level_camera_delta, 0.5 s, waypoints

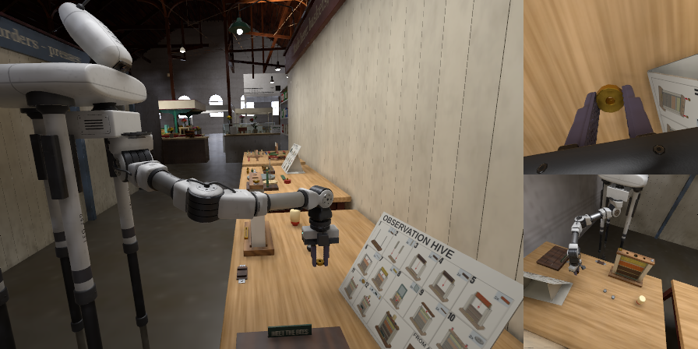R 179 460 821, 1 100 0, 100 -1 4, 27. Base. Camera 560, -1 19 98, 100 3 0

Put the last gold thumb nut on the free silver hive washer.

R470402679501500500473 B500500500
